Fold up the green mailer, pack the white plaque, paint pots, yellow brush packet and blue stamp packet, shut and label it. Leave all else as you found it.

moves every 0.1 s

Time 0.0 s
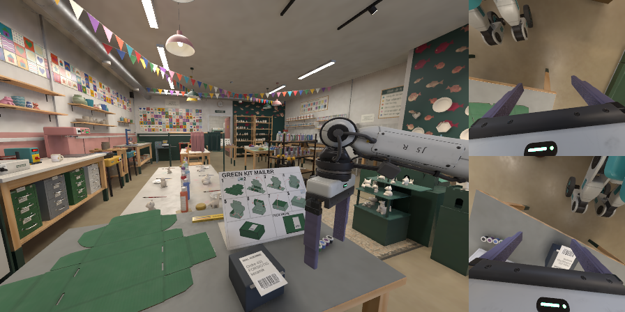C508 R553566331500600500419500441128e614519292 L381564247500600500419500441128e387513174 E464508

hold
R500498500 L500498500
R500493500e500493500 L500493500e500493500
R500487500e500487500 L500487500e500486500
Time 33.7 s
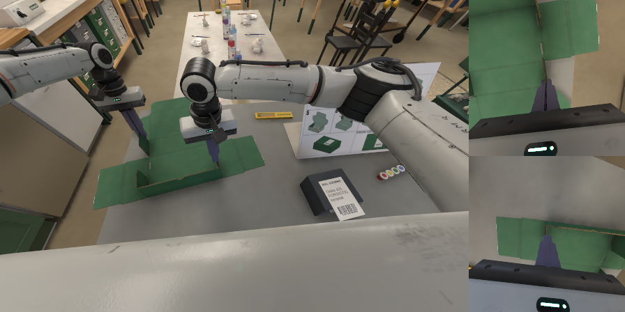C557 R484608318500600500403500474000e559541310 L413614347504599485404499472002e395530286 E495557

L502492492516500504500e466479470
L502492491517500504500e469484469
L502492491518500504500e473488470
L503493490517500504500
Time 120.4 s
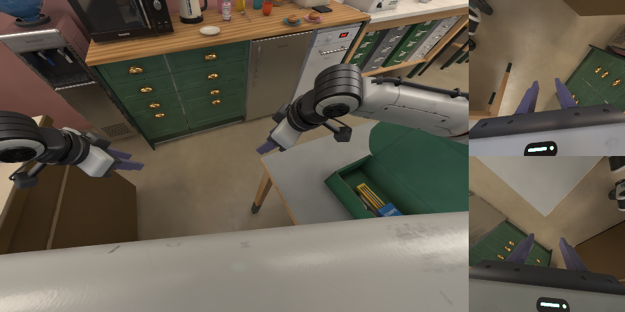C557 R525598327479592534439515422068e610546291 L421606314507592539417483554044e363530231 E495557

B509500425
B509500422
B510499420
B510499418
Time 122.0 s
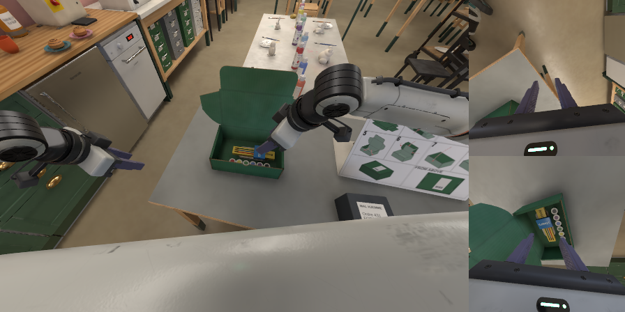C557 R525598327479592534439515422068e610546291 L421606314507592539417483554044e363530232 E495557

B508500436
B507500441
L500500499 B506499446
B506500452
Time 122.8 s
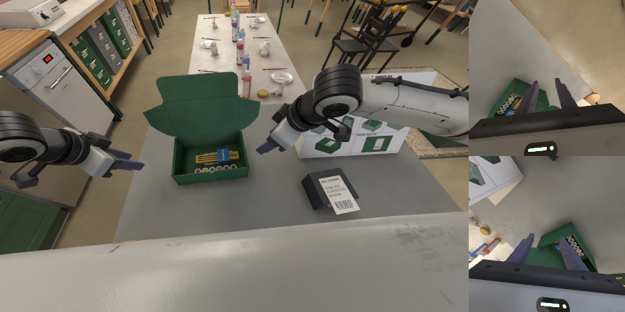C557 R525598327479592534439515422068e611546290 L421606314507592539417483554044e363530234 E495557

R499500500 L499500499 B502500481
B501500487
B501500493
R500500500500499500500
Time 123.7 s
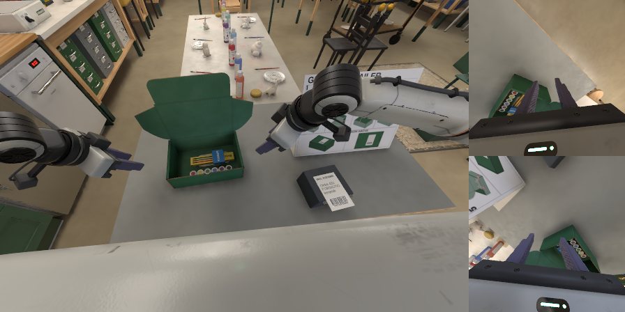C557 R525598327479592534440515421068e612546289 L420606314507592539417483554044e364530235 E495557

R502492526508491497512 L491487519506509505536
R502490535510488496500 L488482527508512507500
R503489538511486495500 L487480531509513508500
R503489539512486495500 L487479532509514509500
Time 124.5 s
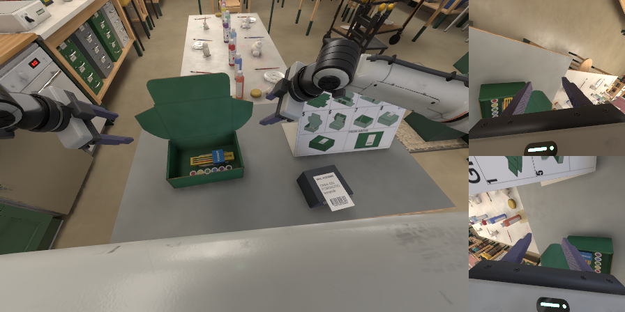C557 R527590357474581553477548415080e612543290 L411591338506581559449452572080e364529237 E495557

R492490540512487496500e492496508 L498487539510514509500e503494517
R489492534510489496500 L503491535508512507500
R487494524508491497500 L506493527506508505500
R487497514 L509497516503504502500
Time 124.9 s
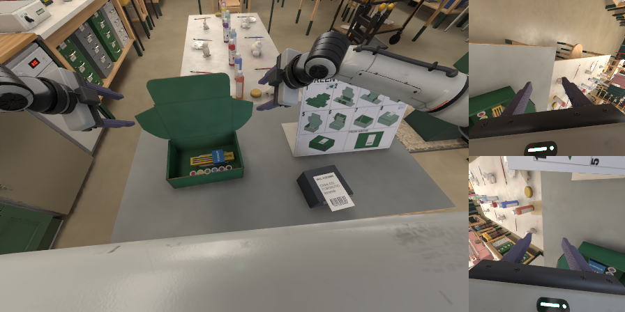C557 R522587372469574559495561421080e608542294 L411586353509574566468439573080e366527244 E495557

R488499508 L510499509
R493499503 L506500505501500500500
L502500502
R500500500
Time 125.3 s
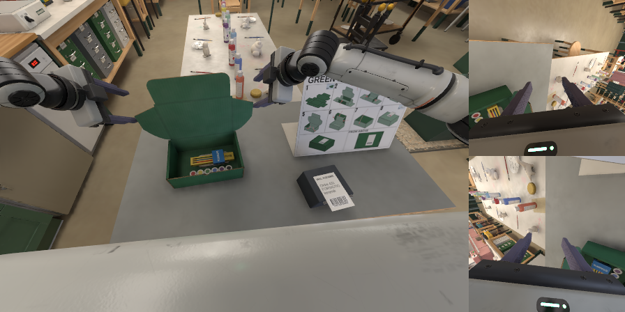C557 R519586374468574560495562421080e605542296 L414586355509574567469438572080e367527247 E495557

R500500500
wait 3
L500499500
hold
hold
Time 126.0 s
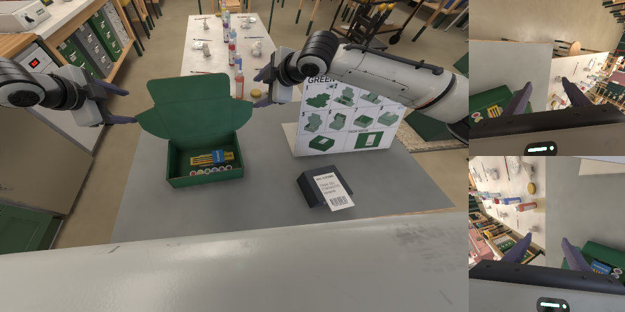C557 R519586374468574560495562421080e605542296 L414586355509574567469438572080e367527248 E495557

hold
R496502495 L505501496
R493503490 L510503493
R492503487 L512503491
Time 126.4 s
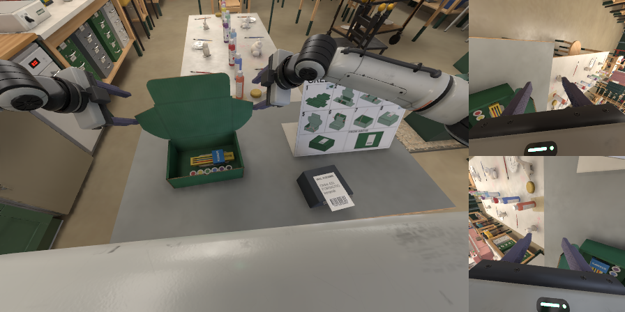C557 R517587371469574560495562422080e605543296 L416587353509573567469438572080e367527247 E495557

R493503485 L512503488
R491504477 L516503481
R488504470 L521504476
R482504466 L528504475
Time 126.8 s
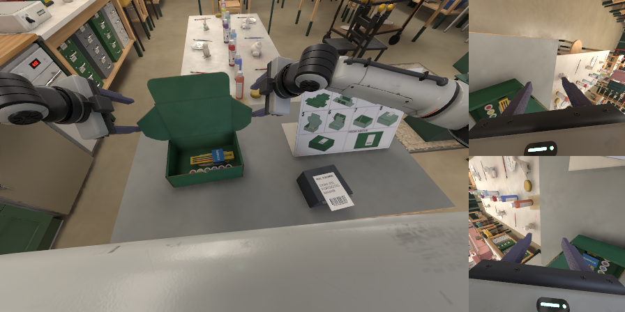C557 R515587361469574560496562422080e606544295 L422587345509574567470438572079e366528245 E495557

R479504469 L530504478
R475503474500500501500 L532502485e504496513
R474502481499500501495 L530502491499500498495
R479504490493498503500 L522504498494502495500
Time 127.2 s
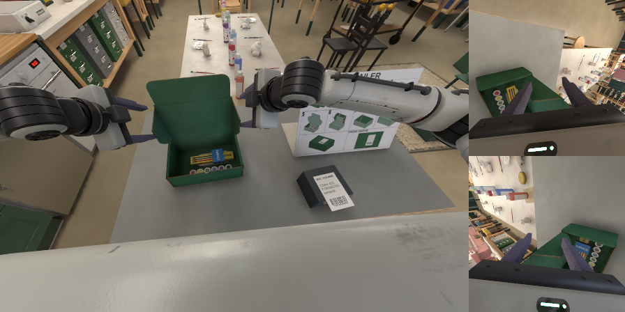C557 R505588351468575558496560420080e601545298 L435588339511574566469440573080e367527249 E495557

R486507497487496505489 L514506502490504491489
R489507500485495506500 L510506504488505489500
R489506500485495507487 L510506504488505489495
R489506500485495507500 L510506504488505489500
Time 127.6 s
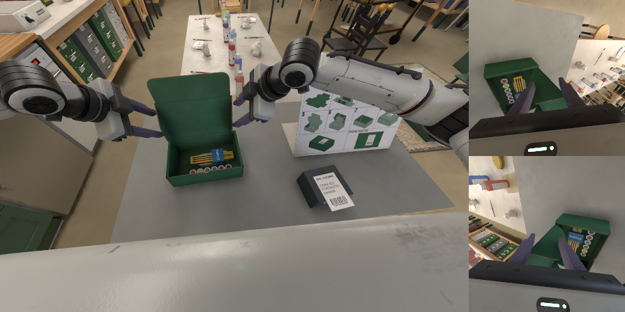C557 R501591351459582541497544410063e599546299 L438591340524582553467456584064e369526252 E495557

R490506500486494507495 L510506503489506488494
R490506500486493507500 L509505503489506488500
R490506499486493506494 L509506502489507489495
R490507500487493506500 L510506503490507490500
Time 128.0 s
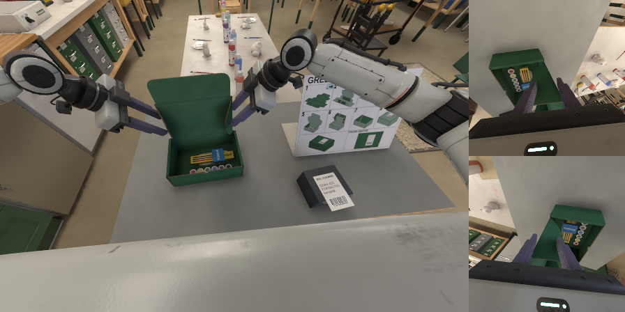C557 R497593351447583516504521402053e596547300 L442593342545583533470479593053e370527256 E495557

R491506500488493507495 L509506503491507490494
R492505499488493507500 L508505502491507489500
R492504500489493507494 L507504502492507489495
R492504500490493507500 L507504502493507490500
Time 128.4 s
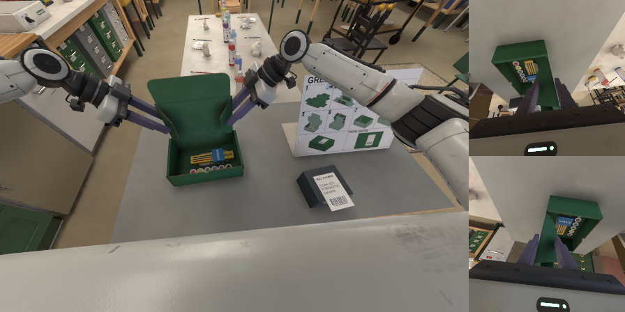C557 R494594351437578495513505401042e590551302 L445594343560578517478495598043e374531262 E495557

R493504500491494506467 L507504502494506491465
R495503503495497503500 L504503505496503495500
R497502505498499501500 L501502506
R499502503499500500497 L500501503
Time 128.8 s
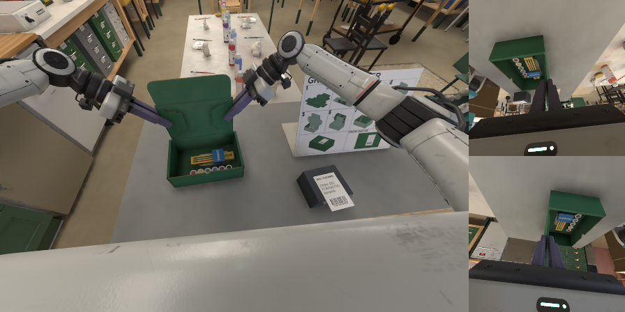C557 R492595353434574487518499402007e584553304 L446595345566574511483501599007e377535267 E495557

Re500497501
L501501500500500500500e500498500
Le500497500
hold
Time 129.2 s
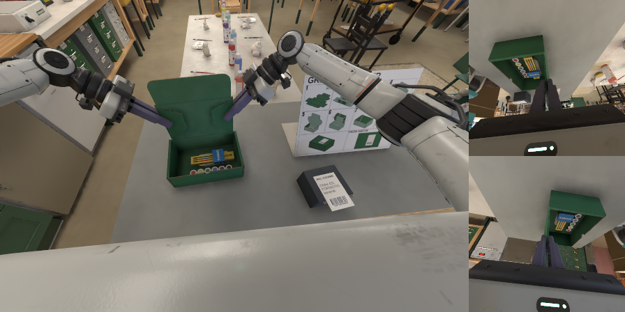C557 R492595353434574487518498402007e584552304 L446595345566574511483501599007e377534268 E495557

hold
R500501500500500499505
hold
hold
R500501500501501500497
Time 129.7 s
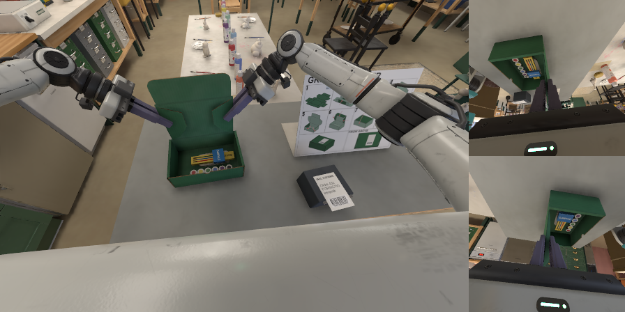C557 R492595353434574486518498402012e584552304 L447595345566574511483501599007e377534268 E495557

hold
R500501501500501500495
hold
hold
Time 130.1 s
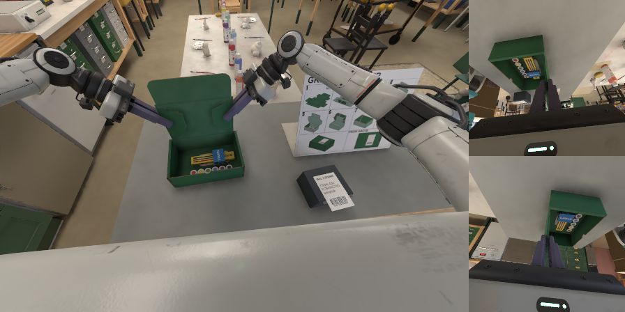C557 R492595353434574488517499401008e584552304 L447595345566574511483501599007e377534268 E495557

hold
hold
R500501500500500500513 L500501500499500500513
hold
hold
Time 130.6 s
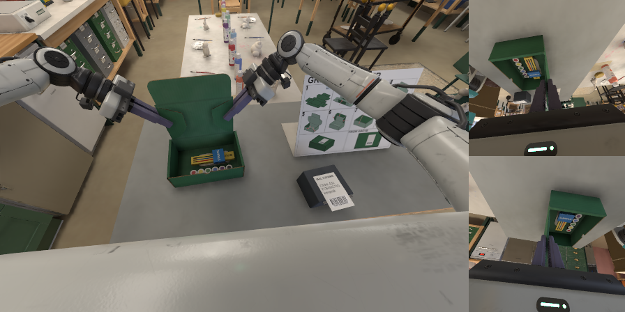C557 R492595353434574487518499402007e584552304 L447595345566574510483501599007e377534268 E495557

hold
hold
hold
hold
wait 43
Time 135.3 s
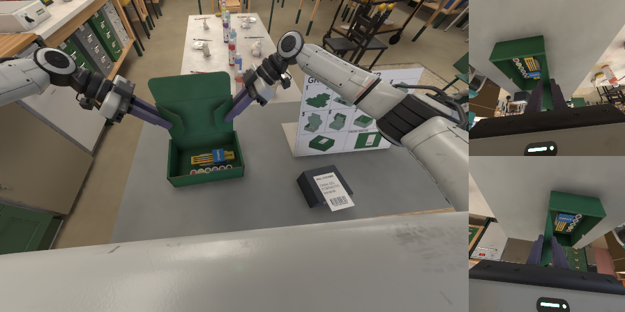C557 R492595353434574487518499402021e584552304 L447595345566574510483502599020e377534268 E495557

R503500498500500500540 L498501498501499500540
R508500495 L494501493
R518498495 L484500488500500500500
R530494497 L473499486
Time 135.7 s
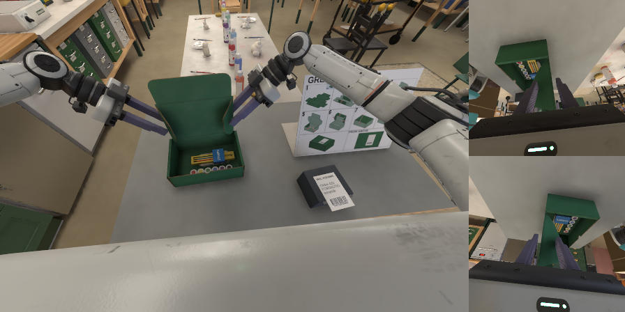C557 R497595351434574487518499402057e588552303 L442595341566574511483501598058e375534264 E495557

R532490500 L467500488
R525489501 L466500493
R517485503500501500500 L471500499497497499500e497498496
R513480506500502502500 L479499503492492498500
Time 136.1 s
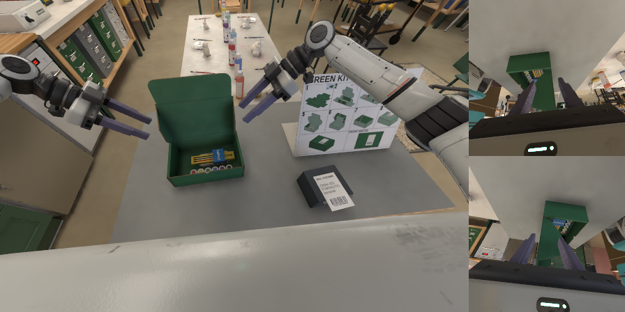C557 R508589352434574488516499401061e595550300 L429595339567574511479504598060e372534258 E495557

R510476508500504505460 L485498506488489497500
R506475509501506507460e512494495 L486498508487488497500
R502474509501508508460 L487499509487487497500
R500473510501509508460 L488499509487487497500
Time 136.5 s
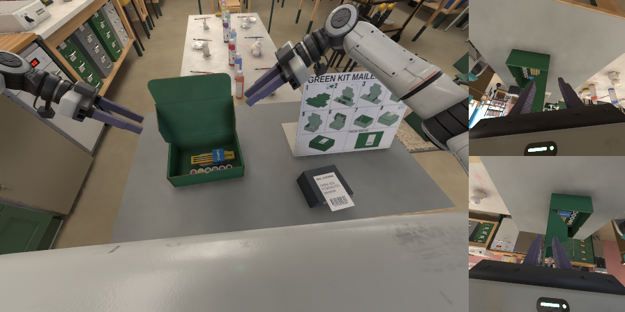C557 R510577356425567496506501400021e600548298 L423594343569572509462524589060e373534261 E495557

R496474509501508508472 L490501509487487497500
R491476507501508509500 L494502510487487496500
R486479506501508509500 L497504510487487496500
R481482504502508509500 L501505508487487497500
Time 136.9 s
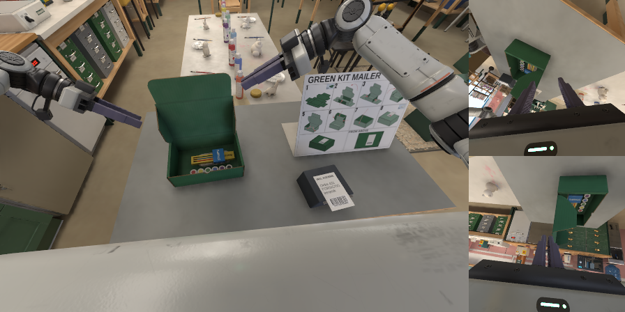C557 R505567359418557507494503400000e603549296 L420595347571570509448543574060e376535266 E495557

R477483504502508509500 L504507508488487497500
R476484503501509508500 L507508508488486497500e505500508
R475484503501509509500 L510510508487486496500e506502508
R476484503502508509500 L511510508487487496500e507509508
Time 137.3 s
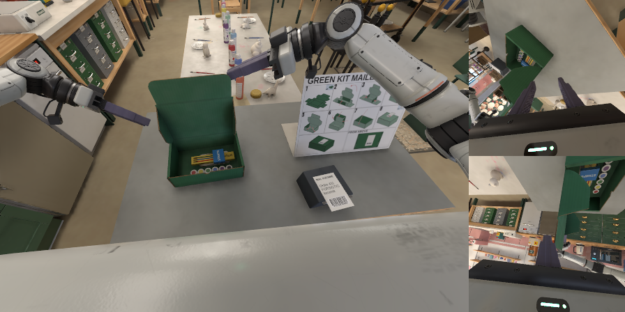C557 R495561361413545519480504402000e603551295 L424599350573568510438559552060e379536270 E495557

R476484503501508509500 L511511508488487497500e505512507
R475483503501508509500e497500503 L511510508488487497500e505511505
R476483502502508508500 L511510507487487496540e506511505
R477482503502509508500 L511509508487487496500
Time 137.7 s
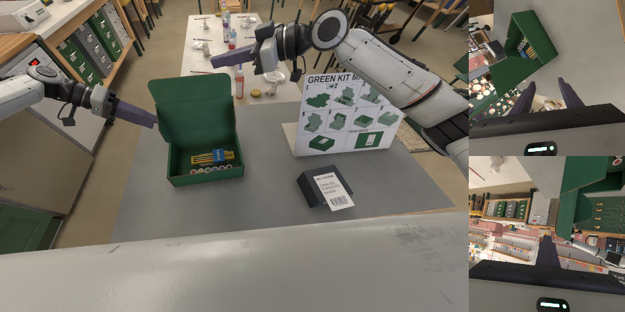C557 R484553362411534531468503405000e601550296 L429603353574566511434570526060e382541272 E495557

R477486502501508508500 L512509507487487496500
R477490500501507508500 L512508506488487496500e503510501
R475495498501505506500 L520509505490489497500
R471501494 L534509506494494499500
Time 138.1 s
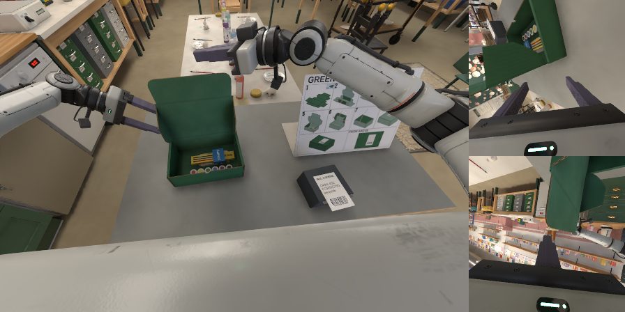C557 R475549362412525539460500408000e598551299 L434606356576564513435576504100e384545274 E495557

R471506493 L542508505498498500500
R475507494 L541507503
R481507495 L533504501
R487505496 L522502500
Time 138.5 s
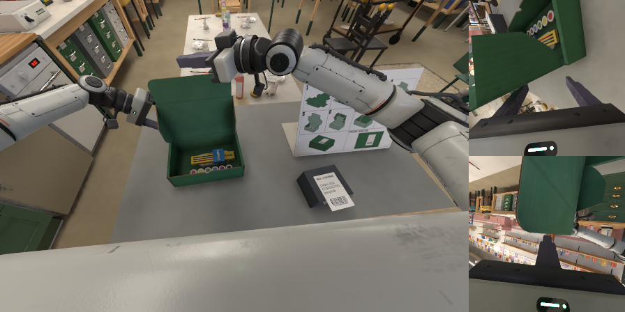C557 R463552359412525539459500409000e590553302 L453609357575564513435576502100e387547277 E495557

R493503498 L512501500e502499502
L505501500e501497502
hold
hold
hold
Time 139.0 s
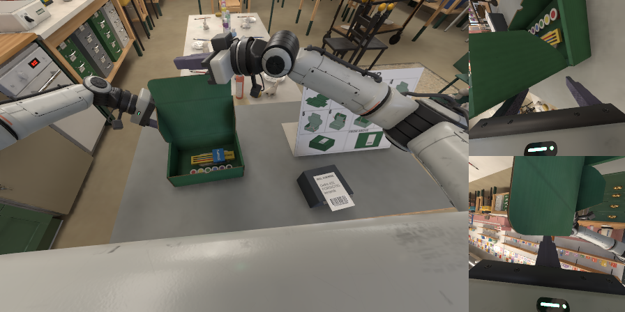C557 R462553359412525539459500409000e588554302 L455610357575564513435576502100e388546278 E495557

R503506493 L508500503
R505512485500500501500 L516500505
R506511477502500506500 L520500502
R506505470505500511500 L520499498
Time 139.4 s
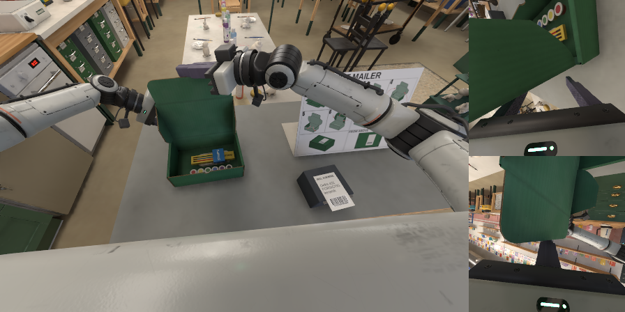C557 R463555354411523540459500409000e592559299 L459610358575564513435576502100e390546280 E495557

R506506467506500513500 L520500496
R505508468506500514500 L519500495
R504512469505500513500 L514500493
R504518469505499511500 L507500491
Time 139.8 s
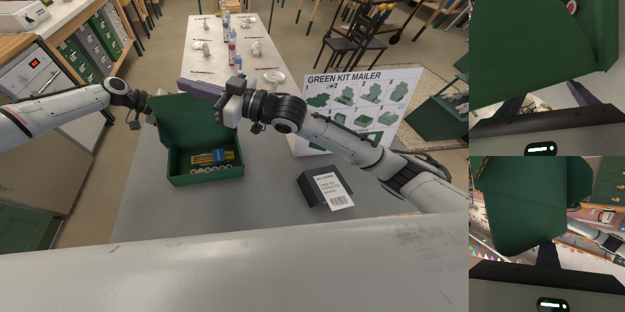C557 R467556338409497541459500409000e595579284 L468609356575564513435576502100e390546280 E495557

R503526472503498507500 L502501491
R501535479500496503500 L501501493
R499541490498496501500 L500501495
R500537496499497500500 L500501495500501500500e497496498
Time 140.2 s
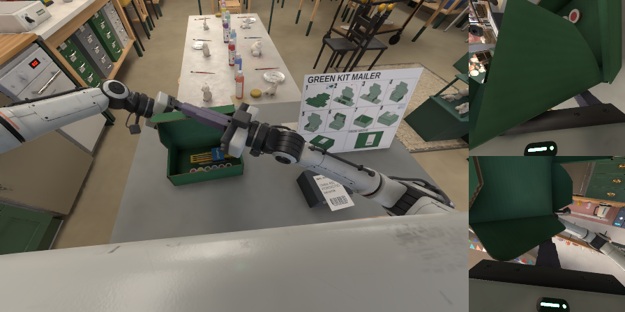C557 R468566328408490537462501407000e598586274 L469609353575564514435576502100e387546278 E495557

R500531494499497499500 L501501494502503500500
R501528493498497497500 L501501494503505501500
R502529491498496496500 L502502493505506501500
R502530487498496495500 L502502492508508502500
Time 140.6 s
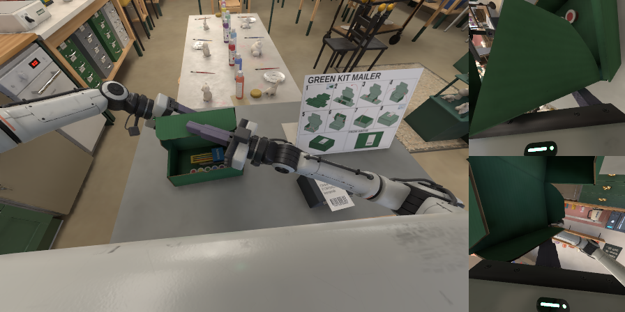C557 R469578324406493533467500406000e602583274 L469609351575564514435575509100e386545277 E495557

R503533484497495492500 L501502491511511502500
R503534484497493489500 L502503490512512502500
R502535488497493488500 L501503490512512503500
R502535490497494489500 L501504490513513503500
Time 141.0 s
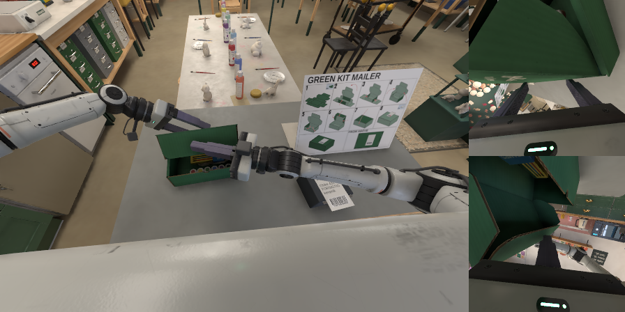C557 R470589318403504525475500403000e606576279 L469609349575564514435570529100e384547275 E495557

R503534492497496490500 L500504490513513503500
R502532493498499491500 L500504490512512502500
R502530494499501492500 L499504491512512502500e496501495
R503528494499501494500 L499505491512512503500
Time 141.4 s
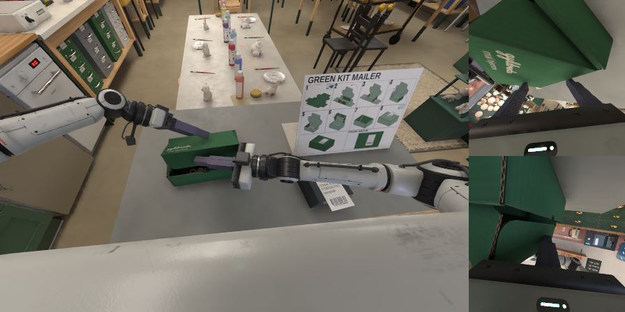C557 R470602313403517520480500402000e606574280 L469610345576564514440559554100e383548272 E495557

R503524494499500494500 L499505491513512503500
R503521494499501494500 L498505491513512503500
R504513491 L498506492512512502500
R508504487 L497506492512512503500
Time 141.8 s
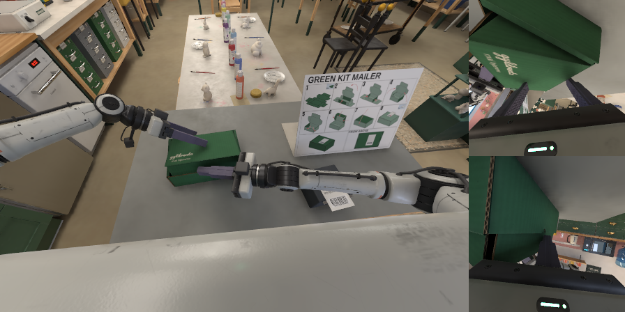C557 R471611309405523520479500402000e606577277 L469612342575564514449543574100e381550269 E495557

R516497486 L497507492513512503500
R523495489 L497507493513512503500
R516497494 L497507493513513503500
R505499498 L497508494512512503500
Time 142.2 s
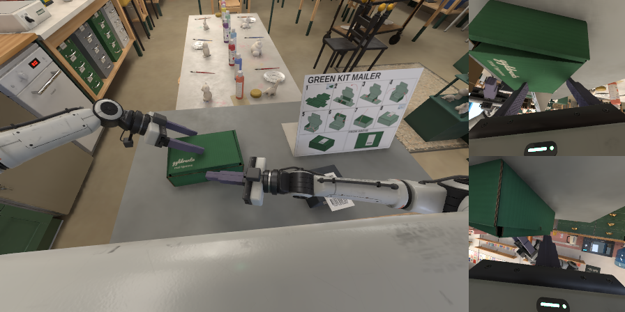C557 R479610304405524521479500402000e613574271 L467614339576564514464523591101e380552267 E495557

L498508496507507502500
L499508498
hold
L499505499500501501500
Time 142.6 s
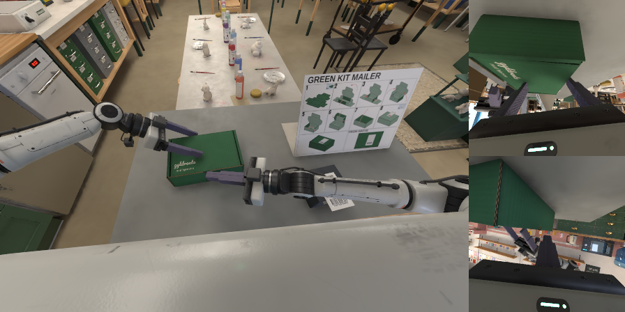C557 R479610304405524521479500402000e613574272 L467615339576564514469516594101e380553266 E495557

hold
hold
R516496494506499499500
R531490488513499498500
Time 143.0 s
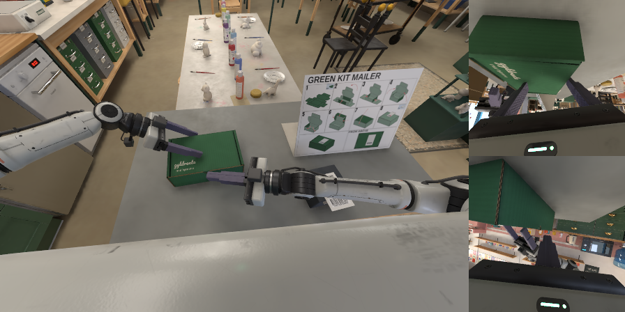C557 R482609303405524521479504402000e615573270 L467615338576564513470517594100e380553266 E495557

R535482487517499497500
R532476489518499497500
R535473491518499498500 L500504499
R539474490518499498500
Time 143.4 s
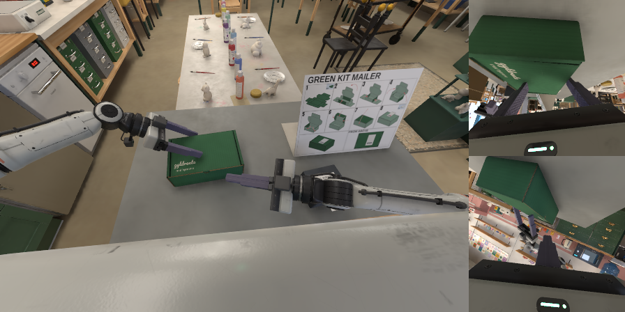C557 R497600298406522526481530406000e628562257 L467615339576564513470517594101e380553266 E495557

R537482490518499497500
R535491490518498497500
R538498490518498498500
R543500489519499498500
